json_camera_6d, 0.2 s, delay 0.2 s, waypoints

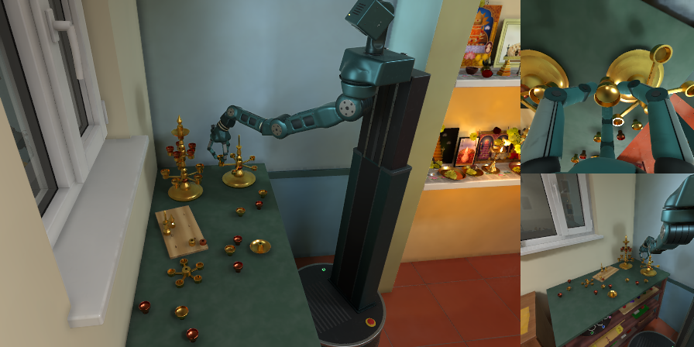R -192 -83 1836, -3 85 52, 100 4 -2, 35, tips 0 -25 152, 22 13 152, -23 13 152. Base. Camera 1019, 3 -86 -51
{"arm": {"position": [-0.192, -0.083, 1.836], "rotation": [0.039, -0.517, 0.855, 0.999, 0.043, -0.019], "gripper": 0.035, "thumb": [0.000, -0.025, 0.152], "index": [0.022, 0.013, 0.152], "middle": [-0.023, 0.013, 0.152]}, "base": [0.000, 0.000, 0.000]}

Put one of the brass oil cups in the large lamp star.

{"arm": {"position": [-0.193, -0.073, 1.842], "rotation": [0.039, -0.511, 0.859, 0.999, 0.047, -0.017], "gripper": 0.042, "thumb": [0.000, -0.028, 0.152], "index": [0.026, 0.015, 0.152], "middle": [-0.026, 0.015, 0.152]}, "base": [0.000, 0.000, 0.000]}
